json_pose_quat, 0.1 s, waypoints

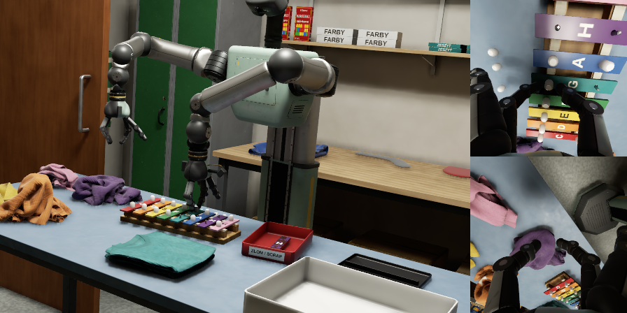R 448 -383 985, 0 0 -100, -90 43 0, 24, tips 0 -22 145, 23 102 129, 0 20 147, -23 102 129. L 501 112 869, -5 -1 -100, 97 25 -5, 22, tips 0 21 145, 23 -97 134, 0 -19 147, -23 -98 133. Base. Camera 1764 1395 1380, -73 -66 -19, -68 73 8
{"right": {"position": [0.448, -0.383, 0.985], "rotation": [0.001, -0.534, 0.846, 0.001], "gripper": 0.024, "thumb": [0.000, -0.022, 0.145], "index": [0.023, 0.102, 0.129], "middle": [0.000, 0.020, 0.147], "ring": [-0.023, 0.102, 0.129]}, "left": {"position": [0.501, 0.112, 0.869], "rotation": [0.016, -0.612, -0.791, 0.020], "gripper": 0.022, "thumb": [0.000, 0.021, 0.145], "index": [0.023, -0.097, 0.134], "middle": [0.000, -0.019, 0.147], "ring": [-0.023, -0.098, 0.133]}, "base": [0.000, 0.000, 0.000]}

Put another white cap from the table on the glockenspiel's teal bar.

{"right": {"rotation": [0.002, -0.536, 0.844, 0.001], "gripper": 0.025, "middle": [0.000, 0.021, 0.147]}, "left": {"position": [0.501, 0.111, 0.868], "rotation": [0.016, -0.612, -0.790, 0.020], "gripper": 0.024, "thumb": [0.000, 0.022, 0.145], "index": [0.023, -0.101, 0.130], "middle": [0.000, -0.020, 0.147], "ring": [-0.023, -0.101, 0.131]}, "base": [0.000, 0.001, 0.000]}
